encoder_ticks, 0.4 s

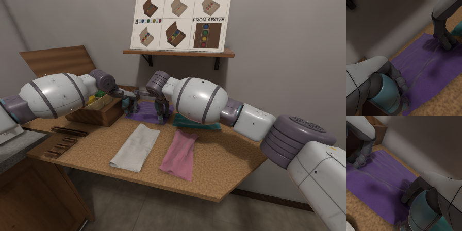R joints 113 8 -77 79 44 -84 65, 863 179 927, 0 -1 -100, 100 5 0, 49, tips 21 23 153, 30 93 155, 6 93 154. L joints 111 57 -75 85 74 -59 14, 888 375 921, 1 2 -100, -96 27 0, 15, tips 22 -40 154, 30 -77 155, 6 -74 155. Torso joints 355. Base. Head 10 32. Camera 247 15 1327, 84 14 -52, 17 -99 0
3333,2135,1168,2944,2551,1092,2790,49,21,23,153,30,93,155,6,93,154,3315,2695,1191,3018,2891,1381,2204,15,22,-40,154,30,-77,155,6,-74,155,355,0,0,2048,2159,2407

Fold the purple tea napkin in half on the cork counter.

3334,2130,1170,2928,2552,1098,2781,55,21,21,153,30,95,155,6,95,154,3312,2695,1190,3016,2893,1382,2202,0,22,-49,154,30,-67,155,6,-65,155,355,0,0,2048,2157,2407
